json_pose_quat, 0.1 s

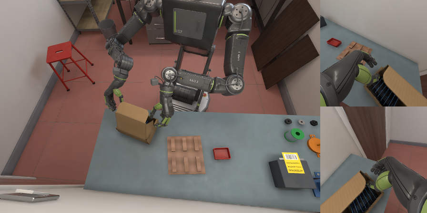R 592 -198 157, 56 46 -69, 51 -85 -15, 30, tips 15 24 125, 22 70 125, 4 70 125, -12 70 121, -28 72 109. L 591 8 158, 56 -47 -68, -52 -84 16, 30, tips 15 -25 124, 24 -69 126, 6 -69 125, -10 -40 66, -21 -40 59. Base. Camera 806 186 813, -40 -25 -88, -39 92 -8
{"right": {"position": [0.592, -0.198, 0.157], "rotation": [0.171, -0.892, -0.218, -0.357], "gripper": 0.030, "thumb": [0.015, 0.024, 0.125], "index": [0.022, 0.070, 0.125], "middle": [0.004, 0.070, 0.125], "ring": [-0.012, 0.070, 0.121], "little": [-0.028, 0.072, 0.109]}, "left": {"position": [0.591, 0.008, 0.158], "rotation": [0.178, 0.889, -0.219, 0.360], "gripper": 0.030, "thumb": [0.015, -0.025, 0.124], "index": [0.024, -0.069, 0.126], "middle": [0.006, -0.069, 0.125], "ring": [-0.010, -0.040, 0.066], "little": [-0.021, -0.040, 0.059]}, "base": [0.000, 0.000, 0.000]}

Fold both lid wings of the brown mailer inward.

{"right": {"position": [0.597, -0.190, 0.143], "rotation": [0.170, -0.892, -0.218, -0.358], "middle": [0.004, 0.069, 0.125], "ring": [-0.012, 0.070, 0.122]}, "left": {"position": [0.596, 0.000, 0.146], "rotation": [0.182, 0.889, -0.218, 0.360], "thumb": [0.015, -0.024, 0.124], "little": [-0.022, -0.040, 0.059]}}
